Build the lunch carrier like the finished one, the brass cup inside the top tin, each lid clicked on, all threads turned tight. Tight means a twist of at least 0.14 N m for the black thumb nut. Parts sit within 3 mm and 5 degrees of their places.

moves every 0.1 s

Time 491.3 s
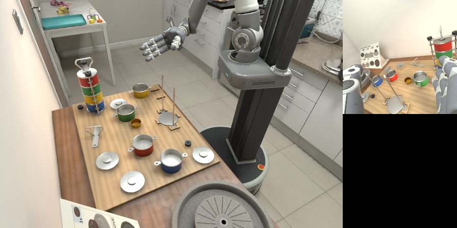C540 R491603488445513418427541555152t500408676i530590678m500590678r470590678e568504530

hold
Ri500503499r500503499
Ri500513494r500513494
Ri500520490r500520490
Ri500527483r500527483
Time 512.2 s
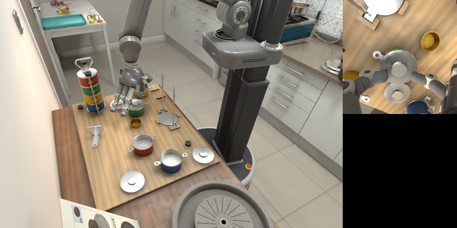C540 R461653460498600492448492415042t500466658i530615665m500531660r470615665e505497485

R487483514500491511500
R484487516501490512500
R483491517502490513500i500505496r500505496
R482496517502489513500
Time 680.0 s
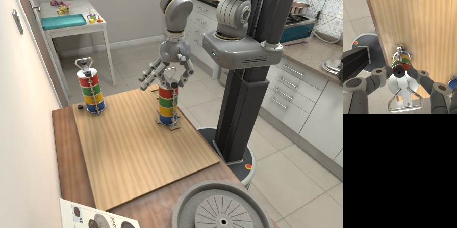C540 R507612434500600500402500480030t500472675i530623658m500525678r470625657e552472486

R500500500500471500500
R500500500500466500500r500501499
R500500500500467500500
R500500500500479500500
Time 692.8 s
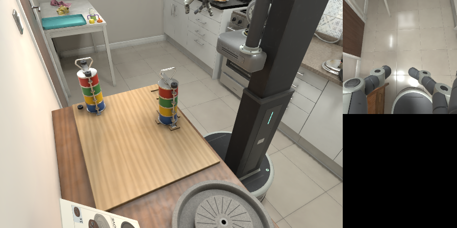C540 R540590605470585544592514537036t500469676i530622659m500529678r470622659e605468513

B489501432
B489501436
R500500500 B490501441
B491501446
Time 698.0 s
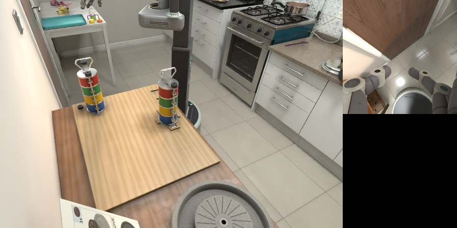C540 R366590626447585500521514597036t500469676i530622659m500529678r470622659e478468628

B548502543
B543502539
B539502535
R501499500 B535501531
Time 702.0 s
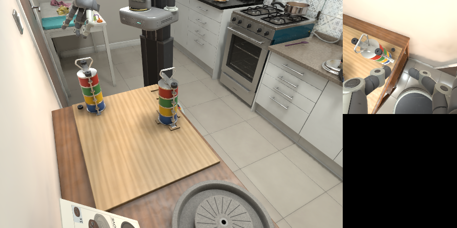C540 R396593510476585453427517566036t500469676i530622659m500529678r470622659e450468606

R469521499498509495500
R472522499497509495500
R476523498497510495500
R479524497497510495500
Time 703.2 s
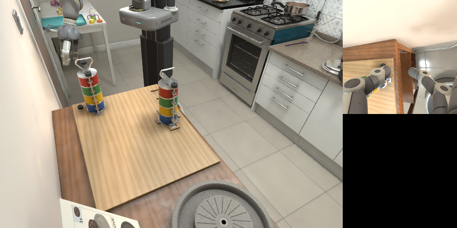C540 R374627501483589457472537588036t500469676i530622659m500529678r470622659e415484578

R501519489504507491500e508514467
R503521486506508490500e509517463
R505524482507509489500e512522458
R507525478508509488500
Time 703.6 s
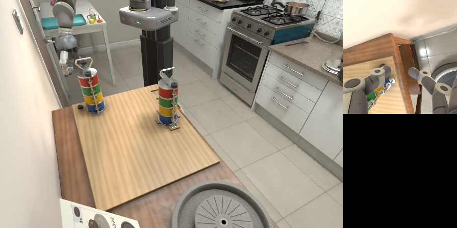C540 R375637494493594466489533594036t500469676i530622659m500529678r470622659e419492561

R509524478508509488500
R511522477509508488500
R512522475509507488500
R515523470510505488500
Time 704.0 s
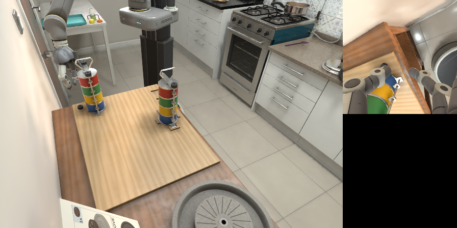C540 R380647484508598479506520598036t500469676i530622659m500529678r470622659e423507544

R517523468510502488500
R516519470509500490500
R514515475507500492500
R511511480504499494500
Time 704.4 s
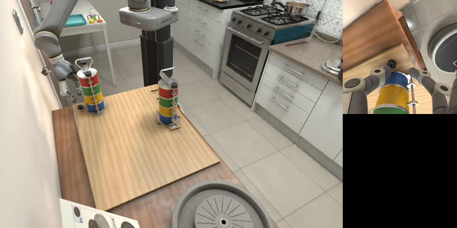C540 R387656472523597494510504599036t500469676i530622659m500529678r470622659e423525532

R509509484503499495500
R506508489502500497500
R504507493501500498500
R502504497
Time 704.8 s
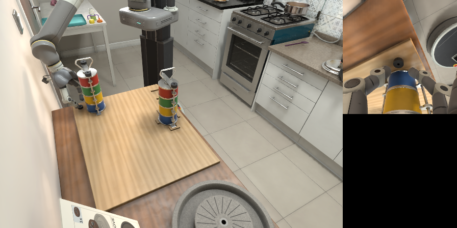C540 R390660466528596498509500600036t500469676i530622659m500529678r470622659e422534529

hold
hold
hold
R499504500
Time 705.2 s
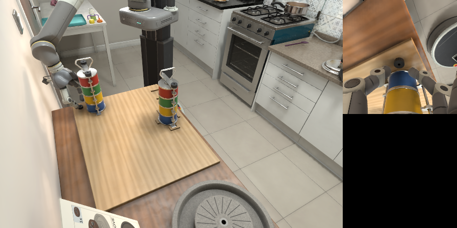C540 R390660466528596497509500600036t500469676i530622659m500529678r470622659e421534529

R498509499
R499510499
R500508500
R500507501
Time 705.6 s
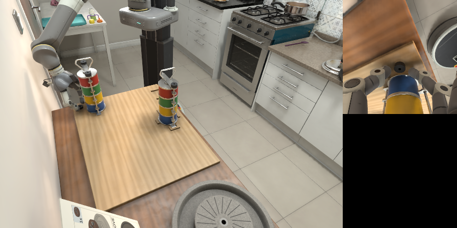C540 R390664466528596497509500600036t500469676i530622659m500529678r470622659e421537528

R500506500
hold
R500500500
hold
Rt500505500i500503497m500496500
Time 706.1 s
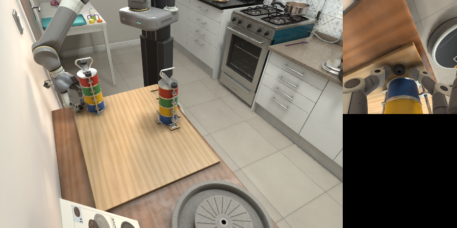C540 R390665466528596497509500600036t500469676i530622659m500529678r470622659e420538528

hold
Rt500505500m500496500
Rt500504500i500503497m500496500
Rt500501500m500498500r500502498
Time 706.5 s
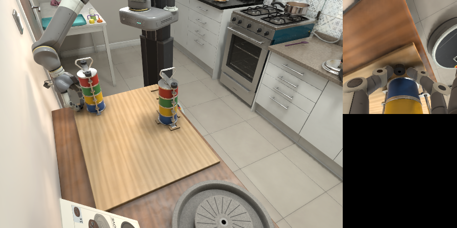C540 R390665466528596497509500600026t500474676i530621660m500524678r470622659e420538528

Rt500506498i500501499m500491497r500500499
Rt500502499i500503497m500497499r500502498
Rt500507498i500501499m500491497r500501499
Rt500512496i500498502m500484494r500498501
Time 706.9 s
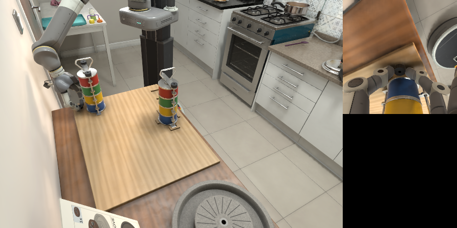C540 R390665466528596497509500600022t500476675i530620661m500521677r470620661e420538528

Rt500514496i500494504m500481493r500494504
R500498500t500513495i500493505m500481493r500494505
R500495500i500492505r500496503
R500490500i500492505
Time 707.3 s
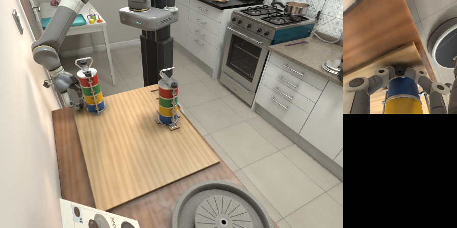C540 R390664466528596497509500600019t500478675i530612667m500520677r470611669e421538528

R500486500i500492505r500498501
R500482501i500492505r500498501
R500478501i500492505m500480493r500498501
R500481500i500493504r500496502
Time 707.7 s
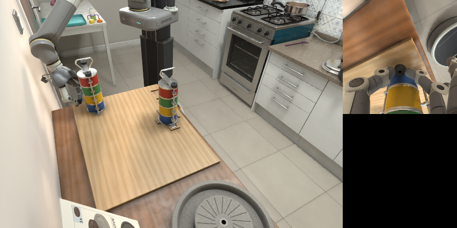C540 R390657466528596497509500600019t500478675i530602673m500521677r470608670e422532529

R500491500500500499500i500496502r500495503
Rt500512496r500495503
Ri500498500m500481493r500495502
Rt500511496m500482493r500497501
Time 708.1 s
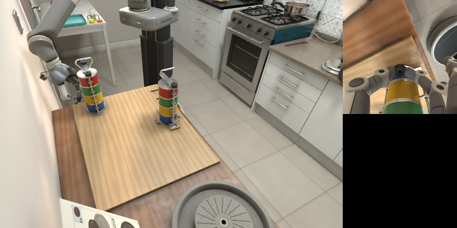C540 R390654466529596497509500600019t500478675i530597675m500520677r470602674e422531530

R499497505t500510496i500497501m500484494r500497501
R497492513t500510497r500495502
R496487523500499500500m500485495
R496484532499497500500r500496502
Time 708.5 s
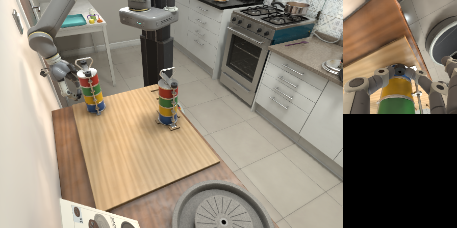C540 R389651472529596497509500600020t500477675i530595676m500520677r470596675e422525532

R497483539498493500500t500510497
R498480545497488500500t500509497m500487495
R502477546497484501500t500508497m500488496
R507475545497483502500t500507497m500489496
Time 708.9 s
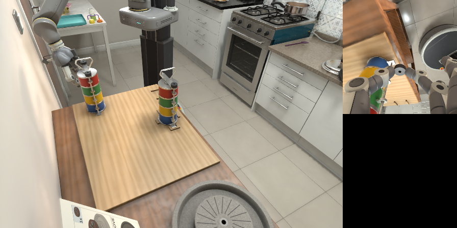C540 R388643490528596497492506600020t500477675i530595676m500521677r470595677e422509543

R513474541497482502500t500507498m500490497
R517474537498482503500
R520474531499482503500m500489496
R524473526499481503500
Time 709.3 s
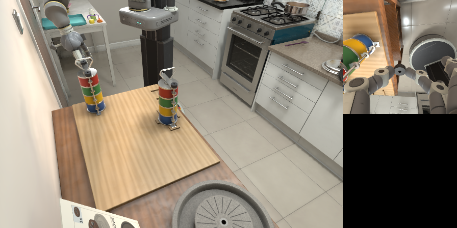C540 R395632507524597499466509594020t500477676i530595676m500521677r470594677e428493555

R528473520499481503500m500490497
R531474515499482503500t500506498m500491497
R533476509500482503500m500492497
R535477504500482503500
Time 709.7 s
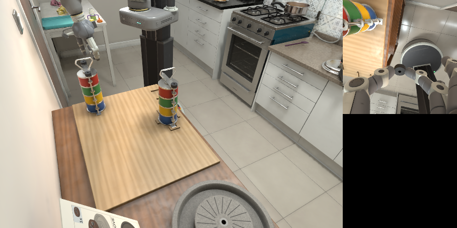C540 R408620514519598502441509580020t500477676i530595676m500521677r470594677e438482568

R536479500500482503500t500505498
R535480497501482503500t500506498m500491497
R535482493501482502500t500507498m500490497
R536484490501482502500t500508497m500489496
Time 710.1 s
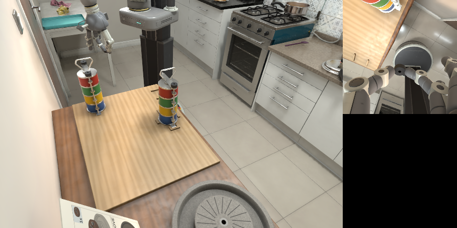C540 R424611513512599507421506561020t500477676i530595676m500521677r470594677e446477575

R536485489501482502500
R535486487501482502500m500488496
R534487484501482502500t500508497
R535489482501482502500
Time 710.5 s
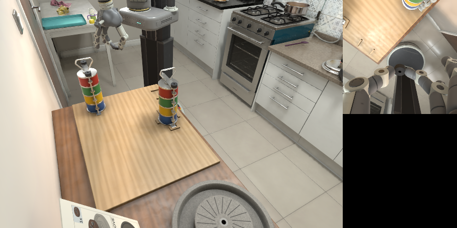C540 R439605507506599511407502537020t500477675i530595676m500521677r470594677e452476576

R535491481502482501500t500509497m500487496
R535492480502482501500
R534493478502482501500
R534493476502482501500
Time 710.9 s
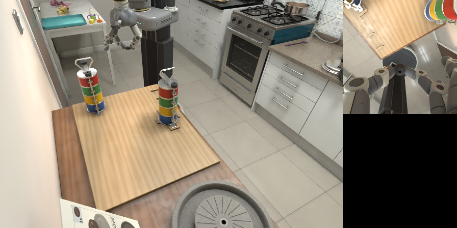C540 R455601498500599514400499510020t500477675i530595676m500521677r470594677e457479571

R535495475503482501500
R535496473503482501500t500507498m500489497
R534498471503482501500
R535499470503482500500m500490497
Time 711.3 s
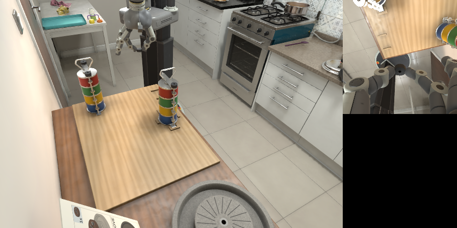C540 R470599486494598519402497481020t500477676i530595676m500521678r470594677e462485560

R535501468503483500500t500506498m500492497
R536503466504483500500t500504499i500501500m500494498r500501499
R534506466504483500500t500503499i500504498m500495498r500504498
R530508467503485500500i500507497m500495498r500507496
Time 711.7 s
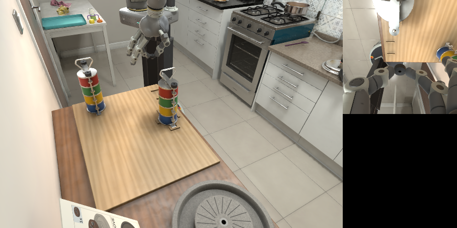C540 R485600471488597522410499456021t500477676i530596676m500521678r470595676e470499546

R524509472502488500500i500508496m500496499r500508496
R517509478502492500500t500504499m500493498r500506497
R511507486501495500500t500506498i500500499m500491497r500501500
Ri500496502r500496502
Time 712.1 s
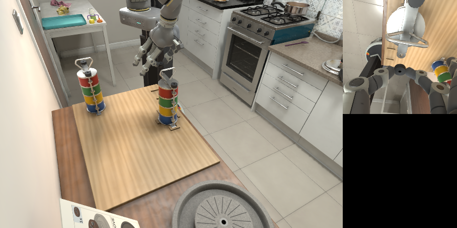C540 R494604461484596524417501444021t500477676i530603672m500521678r470603672e476512536

Ri500494503r500494503
Ri500495503r500494503
Ri500496502
R501502498500500499500r500497501
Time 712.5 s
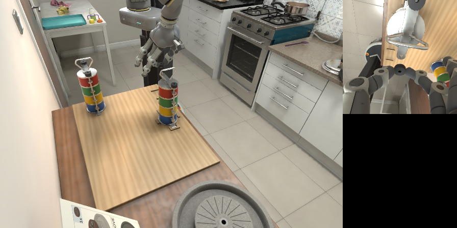C540 R494604461484596524417500444021t500477676i530597676m500521677r470597675e476512536

R503504494
R503507493501500499500
R502510494
R501510497
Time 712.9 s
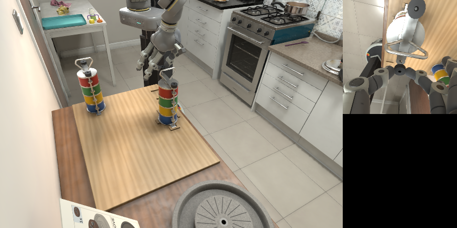C540 R495607459486596525417502444021t500477676i530596676m500521677r470595676e477517533

R500507500
R500506501
R500505500
R499504500
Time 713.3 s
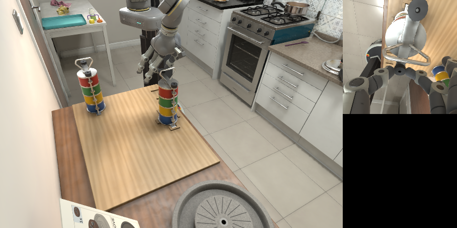C540 R495610459486596524417502444021t500477676i530596676m500521677r470595676e477518533

hold
R500500500
Rt500507498i500499500m500491497
hold
Rt500503499m500495499
Rt500499500i500501500m500499500
Rt500498500m500501500
Rt500497500m500503500
hold
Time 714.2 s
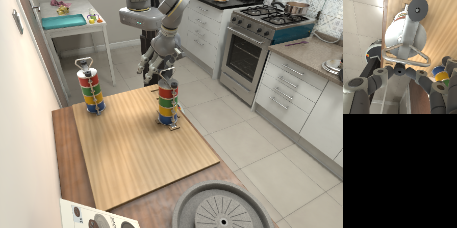C540 R495611459486596524417502444025t500474676i530596676m500523678r470595676e477518533

Rt500498500m500502500
Ri500511494r500511494
Rt500499500i500517491m500501500r500520489
R499499501496500498500t500499500i500522486m500501500
R498500501490500494500i500515489m500501500r500514491
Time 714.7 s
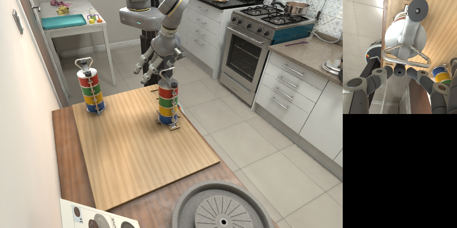C540 R495611459487597522417502444028t500473676i530612667m500525678r470611667e476516534

R497499503485500491500i500511491m500501500r500512491
R498498504483501490500i500507494
R499498502487492492500i500505496r500506495e477471520
R500499501494475495500
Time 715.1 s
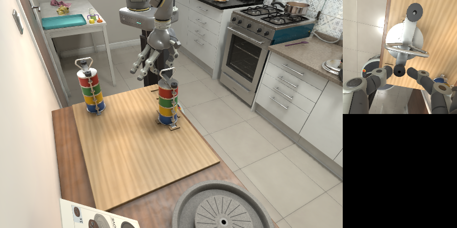C540 R495611459499600501420500439030t500472676i530623658m500525678r470623659e467500543

R500500499499464498500
R500501499500462500500r500501499
R501500500500462500500
R500500501500461500500
